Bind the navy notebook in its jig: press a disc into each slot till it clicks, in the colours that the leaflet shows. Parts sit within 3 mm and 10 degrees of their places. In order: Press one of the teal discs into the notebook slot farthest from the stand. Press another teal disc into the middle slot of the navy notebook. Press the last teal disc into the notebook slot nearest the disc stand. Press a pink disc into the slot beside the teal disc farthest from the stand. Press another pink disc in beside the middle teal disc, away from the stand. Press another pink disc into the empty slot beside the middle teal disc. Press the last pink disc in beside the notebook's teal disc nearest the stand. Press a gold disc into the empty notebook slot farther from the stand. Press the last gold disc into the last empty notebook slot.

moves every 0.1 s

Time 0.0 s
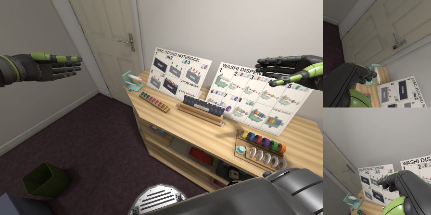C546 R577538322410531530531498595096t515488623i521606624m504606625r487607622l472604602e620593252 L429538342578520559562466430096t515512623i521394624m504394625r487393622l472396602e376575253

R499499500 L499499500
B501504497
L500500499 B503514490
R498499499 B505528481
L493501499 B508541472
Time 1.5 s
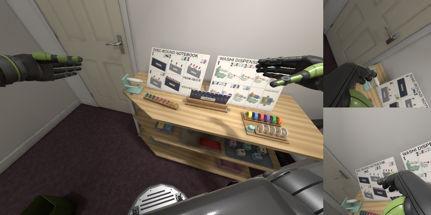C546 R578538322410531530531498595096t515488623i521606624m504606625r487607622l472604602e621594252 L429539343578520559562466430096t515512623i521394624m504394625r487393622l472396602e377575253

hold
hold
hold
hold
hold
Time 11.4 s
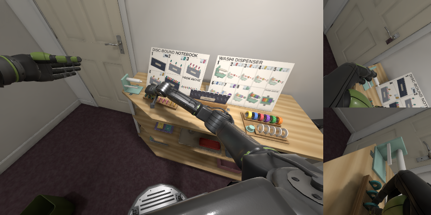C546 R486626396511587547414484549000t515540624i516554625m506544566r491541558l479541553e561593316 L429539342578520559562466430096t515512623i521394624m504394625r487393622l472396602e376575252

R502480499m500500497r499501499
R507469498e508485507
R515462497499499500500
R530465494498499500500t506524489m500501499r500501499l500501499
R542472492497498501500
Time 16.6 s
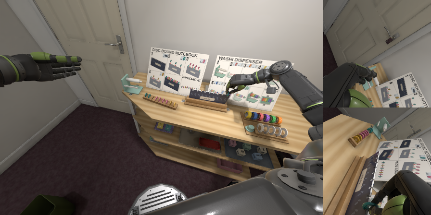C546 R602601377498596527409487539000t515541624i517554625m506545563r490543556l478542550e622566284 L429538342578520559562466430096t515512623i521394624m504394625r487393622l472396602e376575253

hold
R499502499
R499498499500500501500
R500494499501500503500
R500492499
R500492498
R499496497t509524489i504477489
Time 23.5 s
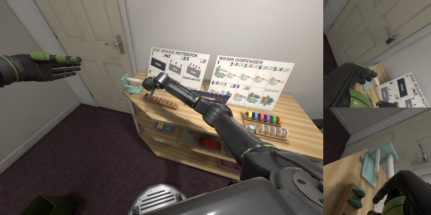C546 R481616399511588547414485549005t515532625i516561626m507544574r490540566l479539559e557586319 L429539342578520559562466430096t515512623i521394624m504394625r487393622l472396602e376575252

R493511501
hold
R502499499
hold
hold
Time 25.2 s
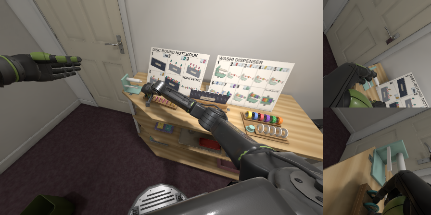C546 R480626399511587547414485549005t515532625i516561626m507544574r490540566l479539559e554590317 L429539342578520559562466430096t515512623i521394624m504394625r487393622l472396602e376575252

hold
Rt500506500i500494500
hold
Rt500506500i501494500
Rt500506499i501493499
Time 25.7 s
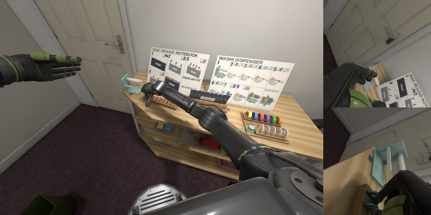C546 R480626399511587547414484549000t515538625i516556626m507544574r490540566l479539559e554590318 L429539342578520559562466430096t515512623i521394624m504394625r487393622l472396602e376575252

Rt500504500i501495500
Rt501510496i502490496m500500499r500501499
Rt502519492i503481491m500500497r500500497l500500498
Rt503526488i504475487l501500497
Ri502475487m500500497r500500497
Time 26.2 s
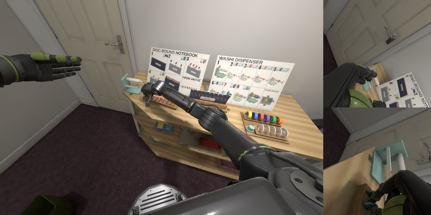C546 R480626400511587547414484549000t515541624i519554626m507544571r490540563l479539557e554590318 L429539342578520559562466430096t515512623i521394624m504394625r487393622l472396602e376575252

Rm500500497r500500497l501501497
Rt504524489m500500497r500500497
Rt507524489i504476488m500500497r500500497l500500498
Rm500500497r500500497l500500498
R501494499
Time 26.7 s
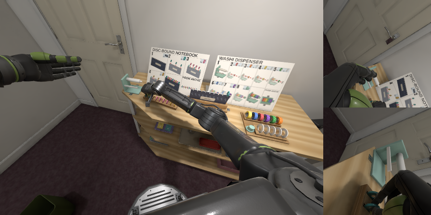C546 R480626399511587547414484549000t513540624i516554625m507544567r491540559l479540554e554590318 L429539342578520559562466430096t515512623i521394624m504394625r487393622l472396602e376575252

R501486499m500500497r500501497l500501498
R505475499
R510466498499500500500m500500497
R521464496498499501500t508524489m500501498r499501499l500501499
R537470494498498501500
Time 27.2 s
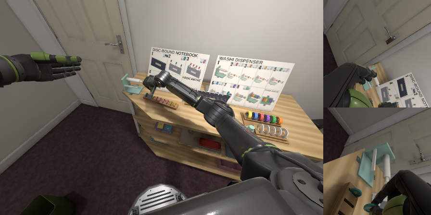C546 R486611398510588546414484549000t513540624i516554625m507545563r490541557l479541552e559585320 L429539342578520559562466430096t515512623i521394624m504394625r487393622l472396602e376575252

R547477492497497501500
R549479492496497501500m500500499r500502499l500501499
R549479492496498501500
R548479492497498501500
R548480492497497501500
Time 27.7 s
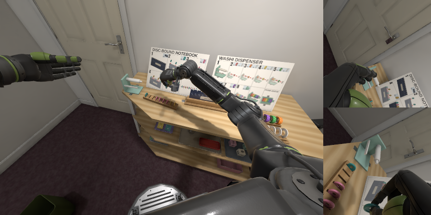C546 R512599394506591542412485545000t513540624i516553625m507545563r490543556l478542551e581581316 L429539342578520559562466430096t515512623i521394624m504394625r487393622l472396602e376575252

R548480492496497501500
R549482492496498501500e534485487
R550484492497498501500
R551487492497497501500t509524489
R551491492496497501500
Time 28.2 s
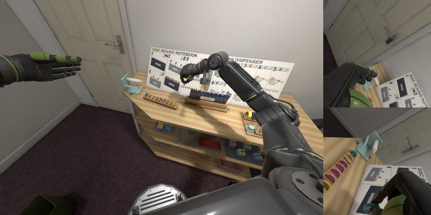C546 R539591390502593537410486542000t514540624i516553625m507545563r490543556l478542551e600574308 L429538342578520559562466430096t515512623i521394624m504394625r487393622l472396602e376575252

R551494492496498501500
R551496492496498501500
R551498492496497501500
R551499491497497502500
R548501492497498501500
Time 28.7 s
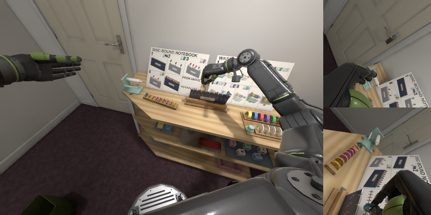C546 R567590385498595531409485538000t514540624i516553625m507545563r490543556l478542551e612571297 L429538342578520559562466430096t515512623i521394624m504394625r487393622l472396602e376575252

R542504493497498501500
R530509495
R514516497499499500500t510525489i505477489
R504514498
R499506499
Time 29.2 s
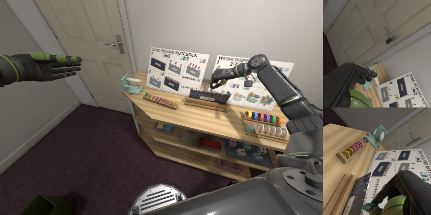C546 R578597383496596528408486537000t515540624i516554625m507545563r490543556l478542551e615571293 L429538342578520559562466430096t515512623i521394624m504394625r487393622l472396602e376575252

R499500499
hold
hold
hold
hold
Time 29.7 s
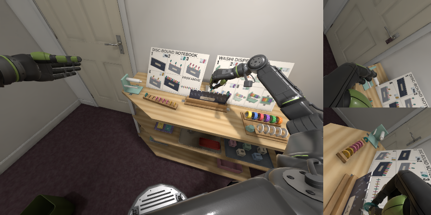C546 R578597383496596528408486537000t515540624i516554625m507545563r490543556l478542551e615571293 L429538342578520559562466430096t515512623i521394624m504394625r487393622l472396602e376575252

R498498498
hold
R499499499
hold
hold
R499501499499500499500
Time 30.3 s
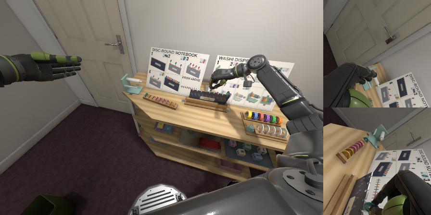C546 R577597383496596528408486537000t515540624i516554625m507545563r490543556l478542551e615571293 L429538342578520559562466430096t515512623i521394624m504394625r487393622l472396602e376575252

R499504499499500498500
R500505499499500498500
R500506499
R500506499
R500506498
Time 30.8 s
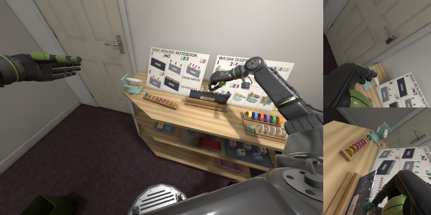C546 R577600383499596526408488537000t516540624i516554625m507545562r490543556l478542551e615572293 L429538342578520559562466430096t515512623i521394624m504394625r487393622l472396602e376575252

R499503498
hold
R500500499
hold
hold
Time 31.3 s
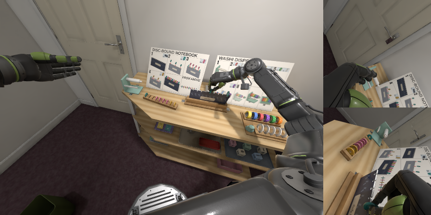C546 R577601383498596527408488537000t516540624i516554625m507545562r490543556l478542551e615572293 L429538342578520559562466430096t515512623i521394624m504394625r487393622l472396602e376575252

R499497500500496498500
R499495500499492497500
R499495500499494498500
R499498500500498499500
R500503500
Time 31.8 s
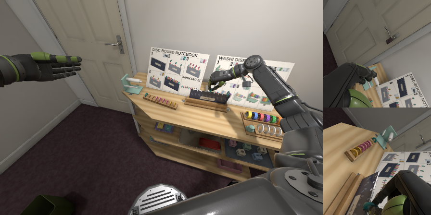C546 R577600383499597526405491530000t516540624i516554625m507545562r490543556l478542551e613572296 L429539342578520559562466430096t515512623i521394624m504394625r487393622l472396602e376575252

R500508499
R500509499
R500512499
R500513500
Rt503524489i505475488
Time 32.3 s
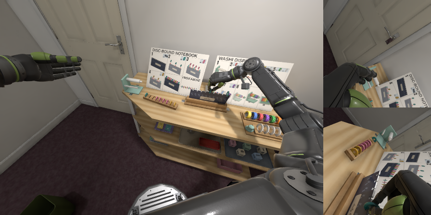C546 R578602385499596527405491530000t515540624i516554625m507545562r490543556l478542551e613573296 L429538342578520559562466430096t515512623i521394624m504394625r487393622l472396602e376575253

hold
hold
R500502500
R500493500
R500492500
hold
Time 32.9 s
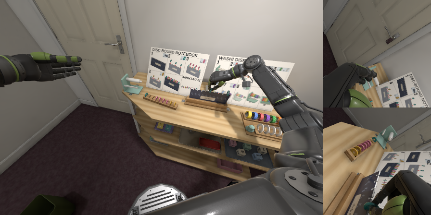C546 R577600384499597525405492530000t514540624i516554626m507545562r490543556l478542551e612572296 L429539342578520559562466430096t515512623i521394624m504394625r487393622l472396602e376575252

hold
hold
hold
hold
R500501499
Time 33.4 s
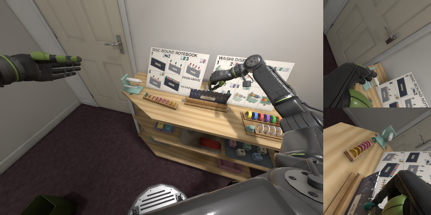C546 R577600384499597526405491530000t514540624i516554626m507545562r490543556l478542551e612572296 L429538342578520559562466430096t515512623i521394624m504394625r487393622l472396602e376575252

R499503499t502519492i503481491
R499502499t501506498i501493498
Rt500499500i499501500
Rt499497500i497503500
Rt499495500i498505500
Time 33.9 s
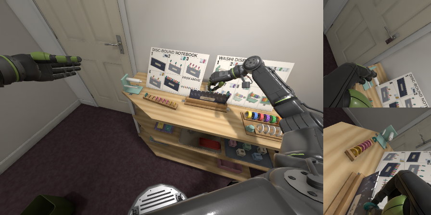C546 R577601384499597526405491530000t515537624i517556626m507545562r490543556l478542551e612572296 L429538342578520559562466430096t515512623i521394624m504394625r487393622l472396602e376575252

R500499499t500495500i499506499m500499505r500498504l500498504
Ri499504499r500499504l500499503
Rm500499508r500498507l501498506
Rm500500505r500500504l500500503
Rm499501504r500500504l500500503
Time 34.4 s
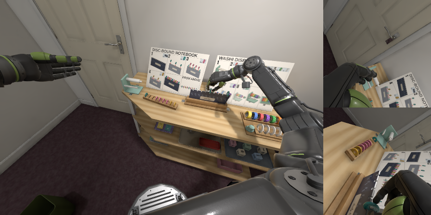C546 R577601384499597526405492530004t515533624i516561625m507544571r490541562l478540556e612572296 L429538342578520559562466430096t515512623i521394624m504394625r487393622l472396602e376575252

R499496499m499500502r500500502l500500502
R499485499m500500502r500500502e501492501
R496475499m500500502
R480476502501502500500m500500502r500499501l500500501
R462485505503503499500r500499501
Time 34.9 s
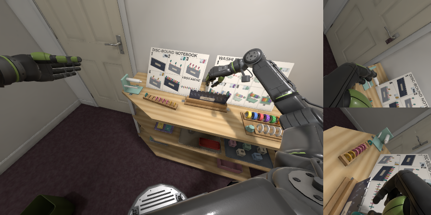C546 R571593385500596527405491531004t515533624i516561625m506544574r490541565l478540558e611570298 L429539342578520559562466430096t515512623i521394624m504394625r487393622l472396602e375575252

R451493507504503499500
R447497507504503500500r500500501l501499501
R445499507504504500500
R446500508504504500500
R447503507504503500500
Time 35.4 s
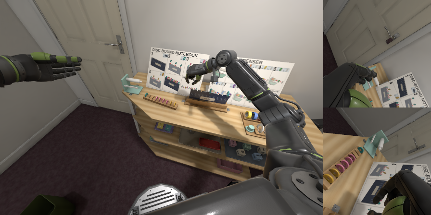C546 R543593390503594533408490537004t515533624i516561625m506544574r490540566l479539560e602573306 L429539342578520559562466430096t515512623i521394624m504394625r487393622l472396602e376575252

R447506507504503500500
R447509508504504500500
R448512508504504500500
R450515507504503500500
R450518507504503500500
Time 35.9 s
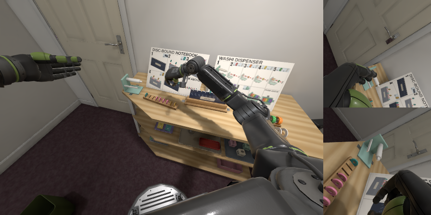C546 R514600395506592539410488542004t515533624i516561625m506544574r490540566l479539560e585579315 L429539342578520559562466430096t515512623i521394624m504394625r487393622l472396602e376575252

R451519507504503500500e464509511
R451519507504503500500e462507510
R451518507504504500500e459507508
R451519507504504500500
R451519508504503499500
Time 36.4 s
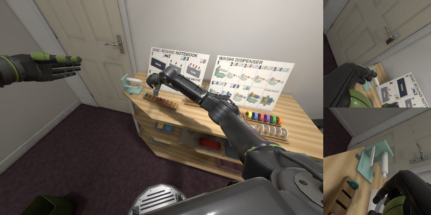C546 R487611400509589544413486547004t515533624i516561625m506544574r490540566l479539560e563583320 L429539342578520559562466430096t515512623i521394624m504394625r487393622l472396602e376575252

R454519507504503499500
R466519505503503500500
R479518503
R492512501
hold
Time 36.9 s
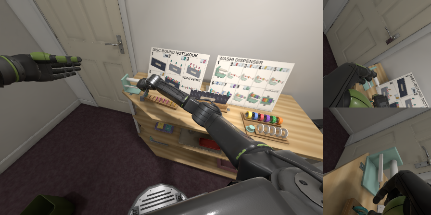C546 R473620402512588547414485549004t515533624i516561625m506544574r490540566l479539560e546585320 L429539342578520559562466430096t515512623i521394624m504394625r487393622l472396602e376575252

hold
hold
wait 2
R502499500
R503499500
hold
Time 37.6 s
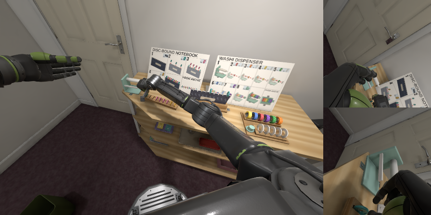C546 R474620403511588547414485549004t515533624i516561625m506544574r490540566l479539560e547585320 L429539342578520559562466430096t515512623i521394624m504394625r487393622l472396602e376575252

hold
hold
R502505500
R502511500
R501514500
R501512500501500500500
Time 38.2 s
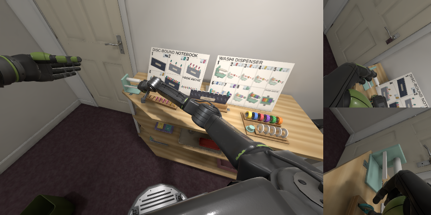C546 R474624403511588547414485549004t515533624i516561625m506544574r490540566l479539560e546586319 L429539342578520559562466430096t515512623i521394624m504394625r487393622l472396602e376575252

R501507499
hold
hold
Rt500505500i500497500
hold
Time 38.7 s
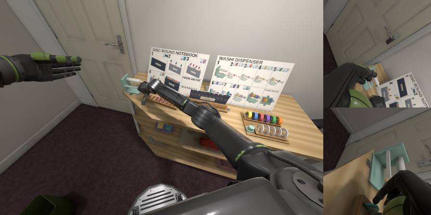C546 R474626403512587548414485549002t515535624i516560625m506544574r490540566l479539560e546587319 L429539342578520559562466430096t515512623i521394624m504394625r487393622l472396602e376575252

hold
Rt500504500i500497500
Rt500504500i500497501
Rt500504500i500497500
Rt500501500i500499500
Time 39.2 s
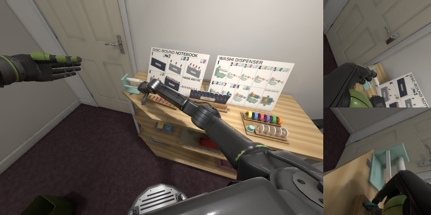C546 R474626403512587548414485549000t515539625i516557626m506544574r490540566l479539560e546587319 L429539342578520559562466430096t515512623i521394624m504394625r487393622l472396602e376575252

Rt502510496i502490496m500500499r500500499l500500499
Rt503519492i504481492m500500497r500500497l500500497
Rt503524488i504476488l501500497
Rt503523489i503477488m500500497r500500497
R501499499i501476488m500500497r500500497l501501497
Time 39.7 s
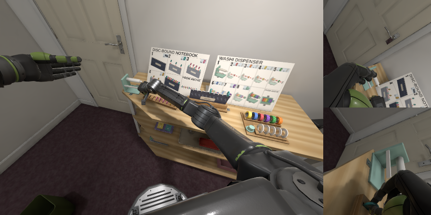C546 R474626403512587547414485549000t515542623i518555625m506544570r490540563l479539557e546587319 L429539342578520559562466430096t515512623i521394624m504394625r487393622l472396602e376575252

Rm500500497
Rt504523490i504477489m500500497r500500497
Rm500500497r500500497l500500498
hold
Rm500500497r500501497l500500498
R502497499
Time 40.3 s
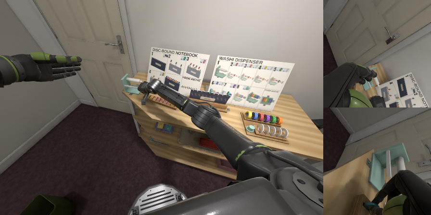C546 R474626403512587547414485549000t514541624i516555625m506544565r491541558l479540552e546587319 L429539342578520559562466430096t515512623i521394624m504394625r487393622l472396602e376575252

R502489499
R502480499m500501498r499501499l500501499
R508469498499500501500
R517462497498499501500
R533467495498498501500t505523489r500501499l500501499
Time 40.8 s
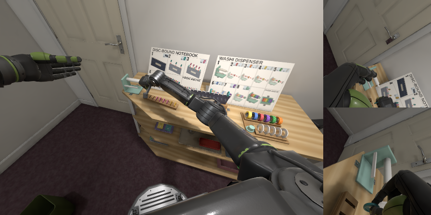C546 R479612402510588546414484548000t514541624i516555625m506545563r490542557l479541551e551584321 L429539342578520559562466430096t515512623i521394624m504394625r487393622l472396602e376575252

R545475493497497501500e543493501
R551480493496497501500e546493498
R552480493496497502500
R551481492495497502500
R551480492495497501500
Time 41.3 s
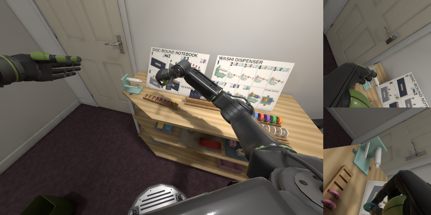C546 R506601398505591541412485545000t514542623i516555625m506545563r490542556l478542551e575580319 L429538342578520559562466430096t515512623i521394624m504394625r487393622l472396602e376575252

R551480493496496501500
R551481493496496502500
R551482492495497502500
R551483493495497501500
R552488493496497501500
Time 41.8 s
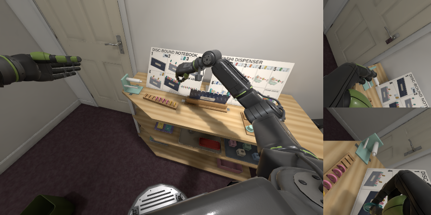C546 R533592394500594534409486540000t514542623i516555625m506545563r490542556l478542551e593575312 L429538342578520559562466430096t515512623i521394624m504394625r487393622l472396602e376575252

R552493493496497501500
R548499493496497501500t506523490r500501500
R540504494496497501500
R524513496
R510517498
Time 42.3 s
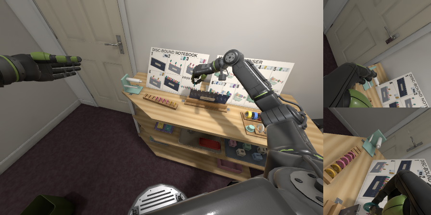C546 R553595391497596528408486536000t515541624i516555625m506545563r490543556l478542551e603574305 L429538342578520559562466430096t515512623i521394624m504394625r487393622l472396602e376575252

R502512499
hold
R499499499
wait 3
R499499499
R498498498
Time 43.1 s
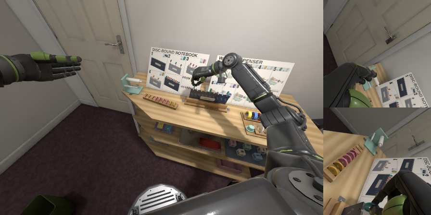C546 R553597391497596528408486537000t515541624i516555625m506545563r490543556l478542551e603575304 L429538342578520559562466430096t515512623i521394624m504394625r487393622l472396602e376575252

hold
R500499499
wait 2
R500502498500500501500
R500504497500500502500
R501505497e504500496
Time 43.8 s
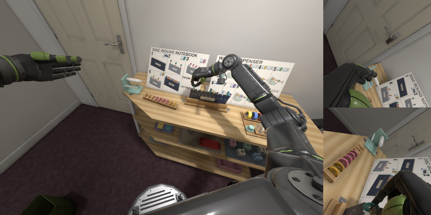C546 R553598390496596528408485537000t515541624i516555625m506545563r490543556l478542551e603576304 L429538342578520559562466430096t515512623i521394624m504394625r487393622l472396602e376575252

R500506498
R500507499
R500507499
R500503499
hold
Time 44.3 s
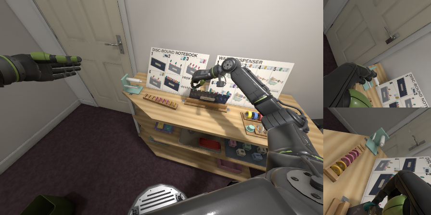C546 R553601390495596529408485537000t514541624i516555625m506545563r490543556l478542551e604576303 L429538342578520559562466430096t515512623i521394624m504394625r487393622l472396602e376575252

hold
R500502500500500500500
R500501500
R500498499
R500496499
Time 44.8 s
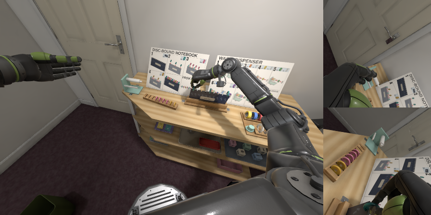C546 R553601390495596529408485537000t515541624i516555625m506545563r490543556l478542551e604576303 L429539342578520559562466430096t515512623i521394624m504394625r487393622l472396602e376575252

R500496500
R500497500
R500502499
R500507499
R500510500
